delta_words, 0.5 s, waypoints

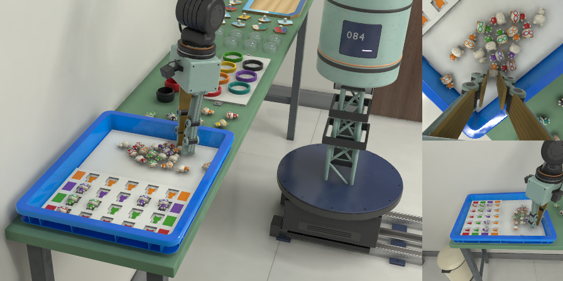R -39 812 1352, -9 100 -4, -42 0 91, 21. Camera 847, 1 51 86, 100 -3 0

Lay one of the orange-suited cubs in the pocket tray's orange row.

R left 19 up 34 near 12 tipnear 3 cw 10 close 3
